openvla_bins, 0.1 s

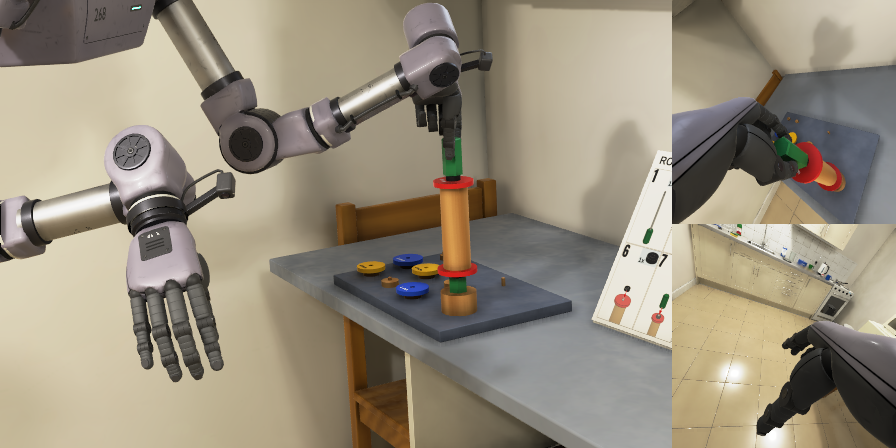R -134 129 1173, 30 94 16, 6 15 -99, 96, tips 15 -12 123, 26 105 124, 5 106 125, -16 106 122, -40 102 103. L 187 -123 1821, 8 97 24, -15 25 -96, 14, tips 14 -26 125, 22 -66 126, 5 -44 74, -11 -40 66, -27 -38 60. Base. Camera 623, -7 -97 -24

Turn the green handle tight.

128 128 128 128 128 128 255 128 128 128 128 128 128 128 128 128 128 128 128 128 128 128 128 128 129 129 144 132 0 128 124 127 128 132 127 128 128 126 128 128 126 128 128 127 128 128 128
